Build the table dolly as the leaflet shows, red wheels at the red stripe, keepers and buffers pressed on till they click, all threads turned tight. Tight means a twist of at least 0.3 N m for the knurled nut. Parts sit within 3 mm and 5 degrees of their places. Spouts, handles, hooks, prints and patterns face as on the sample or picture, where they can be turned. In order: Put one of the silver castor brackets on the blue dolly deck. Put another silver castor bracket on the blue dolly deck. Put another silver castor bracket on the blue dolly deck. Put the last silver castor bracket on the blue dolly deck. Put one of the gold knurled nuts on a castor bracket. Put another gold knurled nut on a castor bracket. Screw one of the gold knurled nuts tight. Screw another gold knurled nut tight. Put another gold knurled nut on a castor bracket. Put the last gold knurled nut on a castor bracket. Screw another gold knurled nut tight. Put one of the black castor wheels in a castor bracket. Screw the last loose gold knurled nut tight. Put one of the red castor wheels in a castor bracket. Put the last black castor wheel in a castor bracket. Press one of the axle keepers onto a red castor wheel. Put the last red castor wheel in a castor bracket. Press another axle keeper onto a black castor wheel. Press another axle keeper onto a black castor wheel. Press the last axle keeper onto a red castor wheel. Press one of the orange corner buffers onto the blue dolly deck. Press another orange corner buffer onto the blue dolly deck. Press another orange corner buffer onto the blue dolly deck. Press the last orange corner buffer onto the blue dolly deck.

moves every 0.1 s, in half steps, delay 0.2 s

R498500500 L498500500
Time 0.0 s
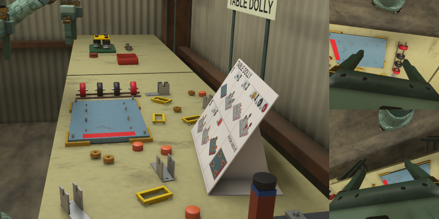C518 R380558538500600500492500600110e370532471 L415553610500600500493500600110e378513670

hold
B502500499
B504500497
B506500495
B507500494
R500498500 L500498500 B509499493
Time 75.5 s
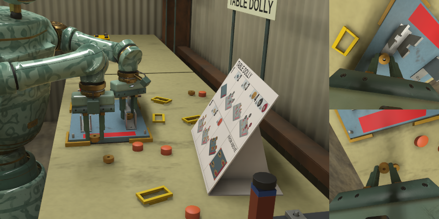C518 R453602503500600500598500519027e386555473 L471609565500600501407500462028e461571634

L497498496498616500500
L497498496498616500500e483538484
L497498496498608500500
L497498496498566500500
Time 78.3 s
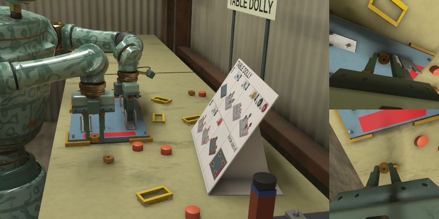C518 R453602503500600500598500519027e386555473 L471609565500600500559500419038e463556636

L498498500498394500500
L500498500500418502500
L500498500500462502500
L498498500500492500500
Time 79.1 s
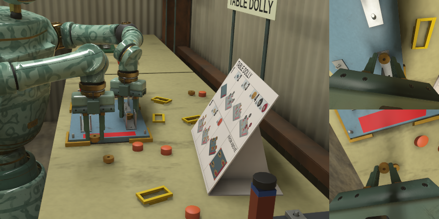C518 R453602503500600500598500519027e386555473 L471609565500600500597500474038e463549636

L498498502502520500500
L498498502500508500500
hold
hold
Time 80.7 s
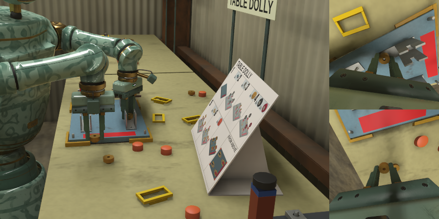C518 R453602503500600500598500519027e386555473 L471609565500600500451501413028e462565635

L498498500500508500511
hold
hold
hold
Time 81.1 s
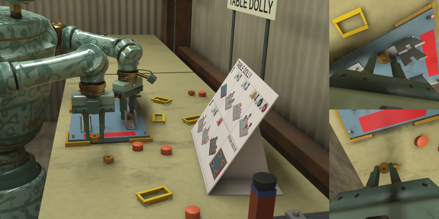C518 R453602503500600500598500519027e386555473 L471609565500600501449501414039e462565635

R496492513500496500500 L498486500
R487482536500490500500 L498460500
R481472560500474500500 L506442511
R475464575500454500500 L519438532
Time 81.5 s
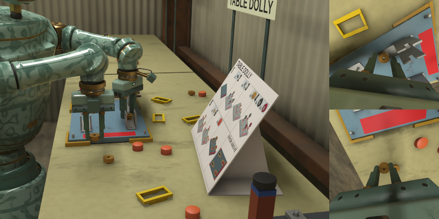C518 R452600506500600500597500522027e387554473 L471605565500600500448500415039e463562635

R472462585500442500500 L534452553
R471460587500436500500 L547474574e511494563
R471462589500434502500 L555492585e509510571
R469466592500436502500 L558500588
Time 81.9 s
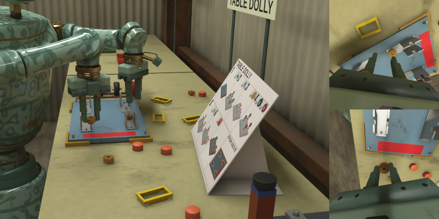C518 R446592524501600500580499560027e391549476 L478595576500600500448500415039e465556645

R470472594502436502500 L558504588
R470480594502434500500 L556504589
R473498589502436500500 L556506589
R476522584500438500500e544512540 L555508587
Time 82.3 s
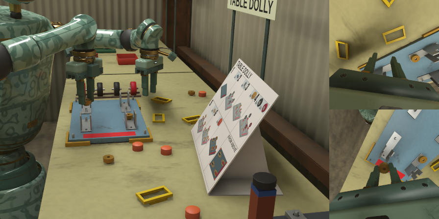C518 R439587544501600500542500591027e399543483 L490596596500600500448500415039e465559661

R483542565500446502500 L557506586
R492554538502460500500 L557508586
R496554517502476500500 L557506586
R499544506 L555506587
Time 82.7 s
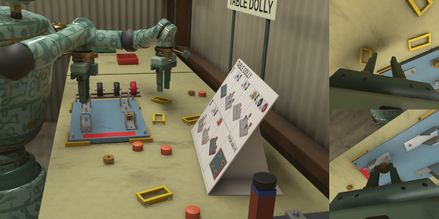C518 R435595558500600500503500600027e407547491 L503598616500600500448500415039e463561672

R500528502500498500500 L557508586
L557510586
L555512587
R500498500 L555514585
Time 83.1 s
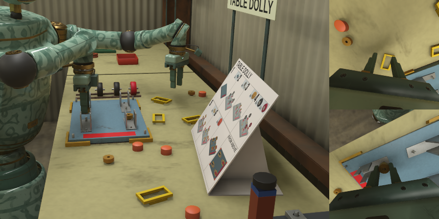C518 R435602559500600501498499600027e407551491 L515600635499600500448500415039e461564678

L552516577
L544518566
L534518550
L523520533
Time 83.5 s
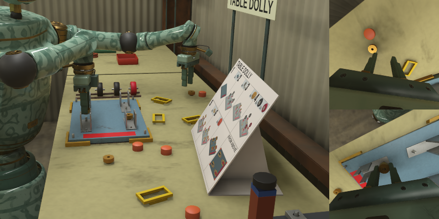C518 R435602559500600501498499600027e407551491 L526604653499600500448500415039e461565678

L513516518
L505508505
hold
L498498498
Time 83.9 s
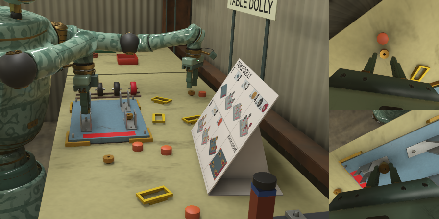C518 R435602559500600501498499600027e407551491 L530607658500600501448500415039e462566677

hold
hold
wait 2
R498508498
R500514498500500498500
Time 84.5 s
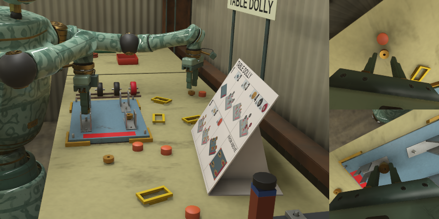C518 R435602559500600501498499600027e407551491 L530607658500600501448501415039e461566677

R500514500
R500512500
R498512500
R498510500
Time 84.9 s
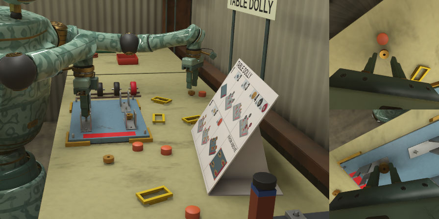C518 R435605559501600500498500600027e407553491 L530607658500600501448501415039e461566677

R500508500
R498506500
hold
hold
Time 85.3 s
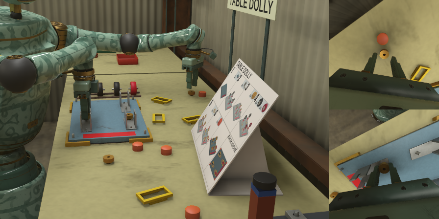C518 R436607559501600500498500600027e407554491 L530607658500600501448501415039e461566677

R498504500500520500500
R498504500500544500500
R498504500500574500500e500528500
R500504500500600500500
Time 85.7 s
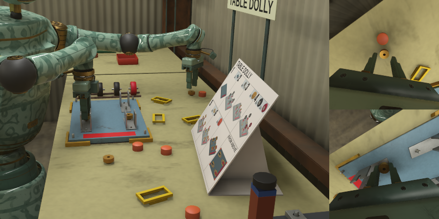C518 R436607559501600500514500599027e407555491 L530607658500600501448501415039e461566677

R500504500500614500500
R500504500500618500500e501540504
R500504500500618500500
R500504500500618500500
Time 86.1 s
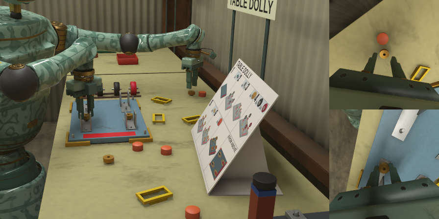C518 R436607559500600500582500558027e408562492 L529607658500600501448501415039e461566677

R500504500500616500500
R500504500500618500500e498524502
R500504500500618500500e498512500
R500504498500618500500e498504498
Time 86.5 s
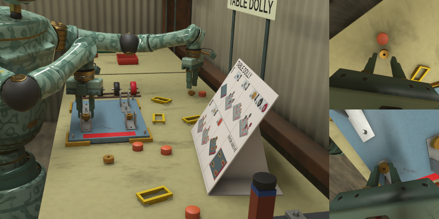C518 R436607559500600500593500462027e408568493 L529607658500600501448501415039e462566677

R500504498500616498500e498502498
R500504498500618500500e498502498
R500504498500618500500e498500498
R500504498500618500500e500500498
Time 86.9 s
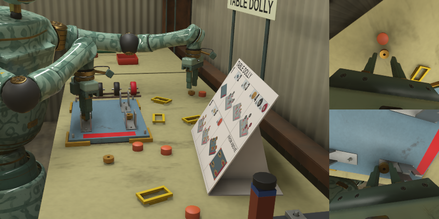C518 R436607559500600501540501408027e408568493 L530607658500600501448501415039e461566677

R500504498500616500500e500506498
R498504498500616500500e498508500
R498504498500618500500e498506500
R498504498500618500500e498502498
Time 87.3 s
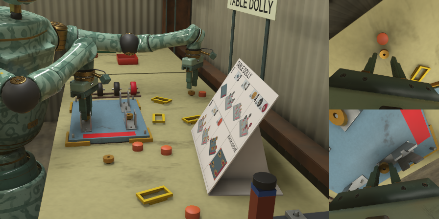C518 R436607559500600501455501411027e408568493 L530607658500600501448501415039e462566677

R498504498500616500500e498500498
R498504498500618500500e498502498
R498504498500618500500e500502500
R498504500500616500500e500508502
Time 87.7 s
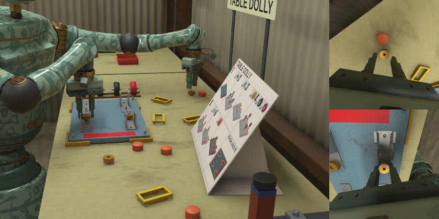C518 R436607559500600501402501480027e407568492 L530607658500600501448501415039e461566677

R498504500500618500500
R500504500500618500500
R500504500500618500500
R500504500500608500500e496546517
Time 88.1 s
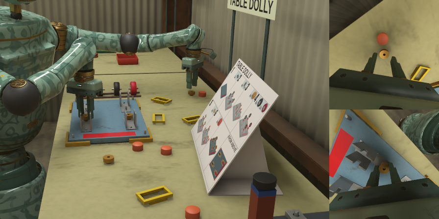C518 R436607559501600501430500571027e407572493 L529607658500600501448501415039e462566677

R500504500500568500500
R498504500500526500500
hold
hold
